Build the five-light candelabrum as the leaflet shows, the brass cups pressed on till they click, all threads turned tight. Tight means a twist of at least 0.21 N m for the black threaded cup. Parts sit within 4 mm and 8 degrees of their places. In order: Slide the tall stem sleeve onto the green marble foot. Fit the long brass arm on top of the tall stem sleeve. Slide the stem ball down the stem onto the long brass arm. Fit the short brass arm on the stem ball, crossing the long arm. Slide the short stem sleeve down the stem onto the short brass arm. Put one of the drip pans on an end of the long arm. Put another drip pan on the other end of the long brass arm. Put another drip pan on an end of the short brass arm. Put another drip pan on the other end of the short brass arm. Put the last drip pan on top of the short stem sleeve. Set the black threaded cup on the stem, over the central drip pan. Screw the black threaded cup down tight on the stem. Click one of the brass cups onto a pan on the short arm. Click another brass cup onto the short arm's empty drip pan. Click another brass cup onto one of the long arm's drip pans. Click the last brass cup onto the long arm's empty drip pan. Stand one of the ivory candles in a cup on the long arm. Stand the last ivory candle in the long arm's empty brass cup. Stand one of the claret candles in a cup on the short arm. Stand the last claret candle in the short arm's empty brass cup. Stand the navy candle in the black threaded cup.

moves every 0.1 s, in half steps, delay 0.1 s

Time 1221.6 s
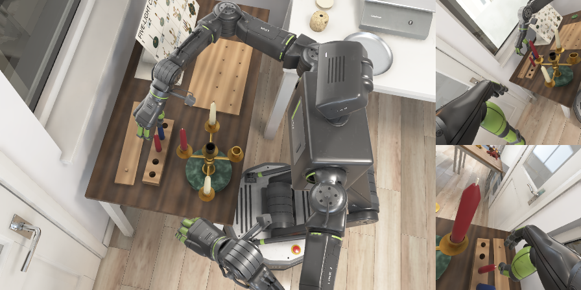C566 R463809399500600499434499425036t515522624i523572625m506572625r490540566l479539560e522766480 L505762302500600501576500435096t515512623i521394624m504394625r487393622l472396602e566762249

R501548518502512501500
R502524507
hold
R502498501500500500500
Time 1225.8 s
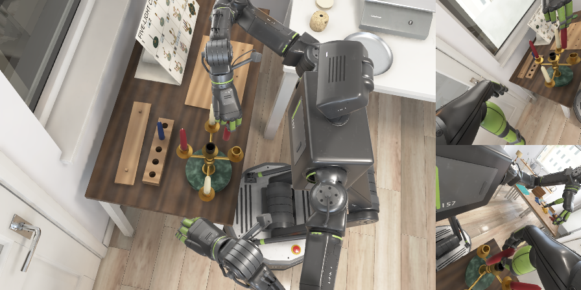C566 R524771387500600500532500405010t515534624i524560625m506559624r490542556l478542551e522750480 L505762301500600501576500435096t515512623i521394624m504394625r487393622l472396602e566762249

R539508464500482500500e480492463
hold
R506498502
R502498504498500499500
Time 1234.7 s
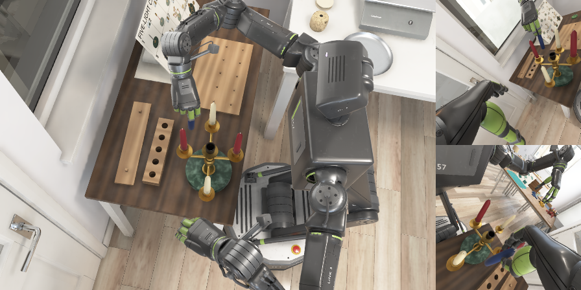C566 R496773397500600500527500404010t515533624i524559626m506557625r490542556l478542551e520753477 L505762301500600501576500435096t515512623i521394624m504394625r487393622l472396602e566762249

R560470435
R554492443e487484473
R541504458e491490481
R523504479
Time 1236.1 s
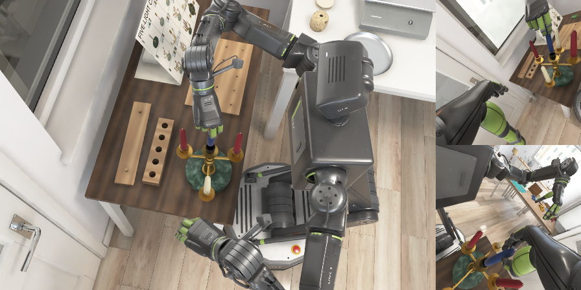C566 R509770382501600499527499404010t515533624i524559625m506557625r490543556l478542551e517750471 L505762301500600501576500435096t515512623i521394624m504394625r487393622l472396602e566762249

R499518504
R502512504
R503512502
R502516501
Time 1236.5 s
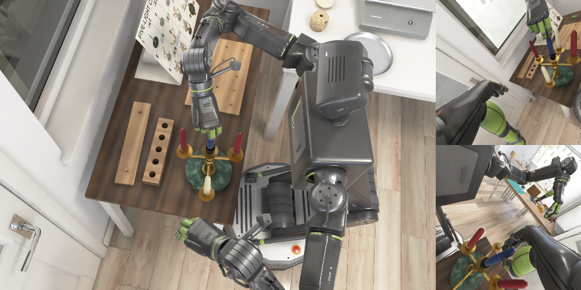C566 R508774382501600497527497404010t515533624i524559625m506557625r490543556l478542551e517754473 L505762301500600501576500435096t515512623i521394624m504394625r487393622l472396602e566762249

R502522501
R503524502
R502518504
R500514503
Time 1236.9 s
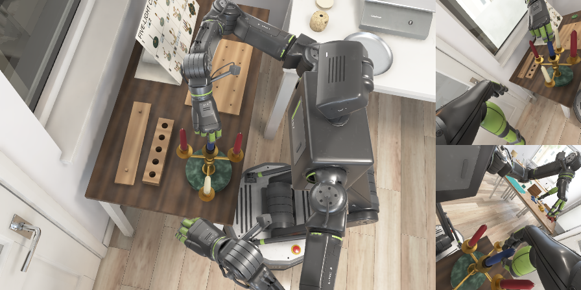C566 R508778382501600497527497404010t515533624i524559625m506557625r490543556l478542551e518757474 L505762301500600501576500435096t515512623i521394624m504394625r487393622l472396602e566762249

hold
R503500502
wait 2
Rt500509498i499494498m500496499
R502498501t500503499i500498499m500499499
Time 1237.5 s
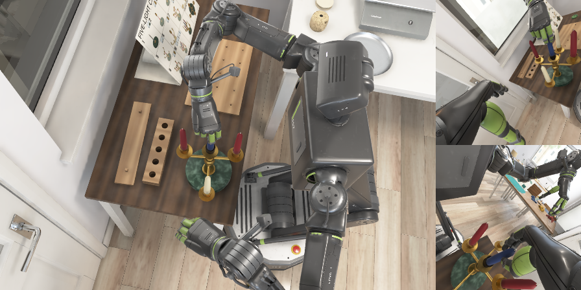C566 R508779382501600497527497404010t515533624i524559625m506558625r490543556l478542551e518757474 L505762301500600501576500435096t515512623i521394624m504394625r487393622l472396602e566762249

R502496501t500499500i500501500m500501500
R503492502t500497500i500504500m500503500
R503468502t500495500i500505500m500505500
R504440505t500483500i500517500m500519500r500500503l500498504e499464492
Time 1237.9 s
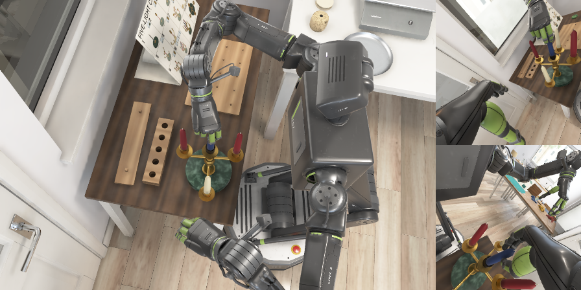C566 R508777382501600497527497404017t514530624i524563625m506561625r490543556l478542551e517756473 L505762301500600501576500435096t515512623i521394624m504394625r487393622l472396602e566762249

R511420518i499517500m500519500r500499504l500499503e506454502
R520414537i499512500r500498507l501498505e515456516
R533436567r500499504l500500503
R545466590r500500504l500500503
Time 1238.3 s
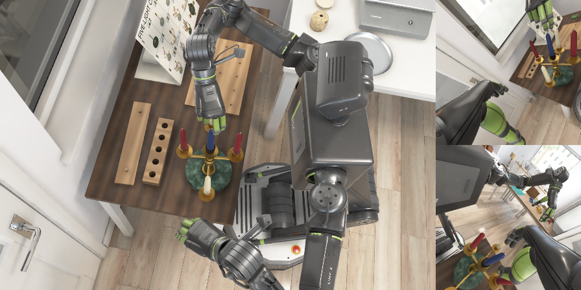C566 R512761390501600497527497404050t514515624i524579626m506579625r490541562l478540556e521748478 L505762301500600501576500435096t515512623i521394624m504394625r487393622l472396602e566762249

R550486601r500500502l500500502
R549498598r500500502
R541506580r500500502l501500501
R530512557l501500501e548510546
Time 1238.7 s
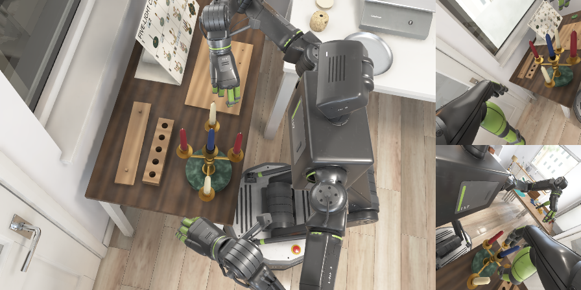C566 R522759410501600496526496404050t514514624i524579626m506580625r490541565l478540558e533752493 L505762302500600501576500434096t515512623i521394624m504394625r487393622l472396602e566762249

R517508530r500499501e528506526
Rl500499501
hold
hold
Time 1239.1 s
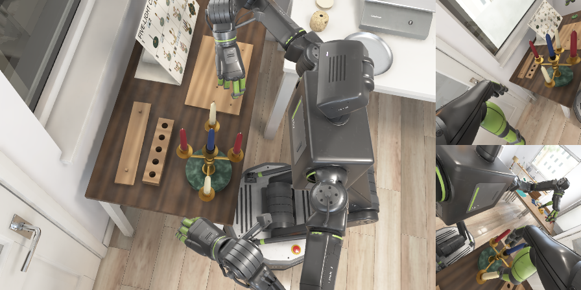C566 R524761414501600497527496404050t514514624i524579626m506580625r490540566l479539559e537752497 L505762301500600501576500435096t515512623i521394624m504394625r487393622l472396602e566762249

hold
hold
R503500502
hold
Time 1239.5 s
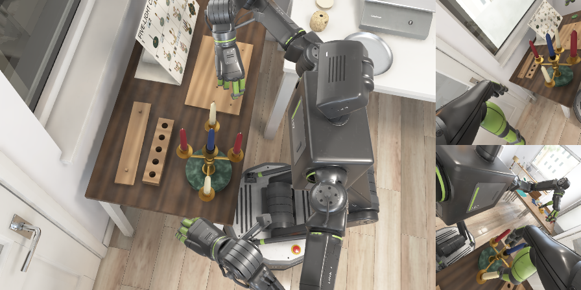C566 R524761414501600497527496404050t514514624i524579626m506580625r490540566l478539559e537752497 L505762301500600501576500435096t515512623i521394624m504394625r487393622l472396602e566762249

hold
hold
hold
hold
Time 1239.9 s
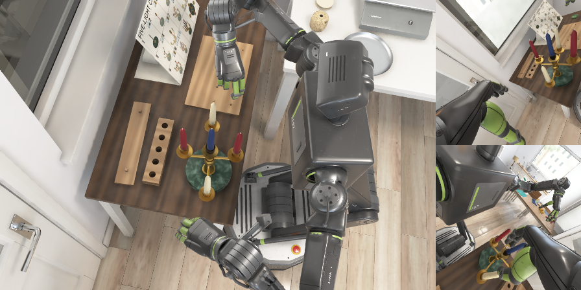C566 R524761414501600497527496404050t514514624i524579626m506580625r490540566l478539559e537752497 L505762301500600501576500435096t515512623i521394624m504394625r487393622l472396602e566762249

hold
hold
hold
hold
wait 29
done
